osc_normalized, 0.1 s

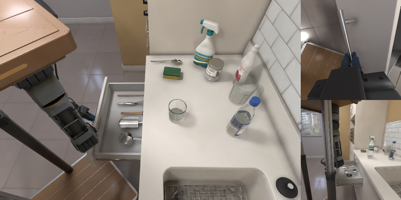R 432 175 41, 43 -44 -79, 55 -56 62, 12. Camera 302 -538 1051, 40 45 -80, 72 -69 -3

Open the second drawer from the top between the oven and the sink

[0.000, 0.000, 0.003, 0.000, 0.000, 0.000, 0.22]
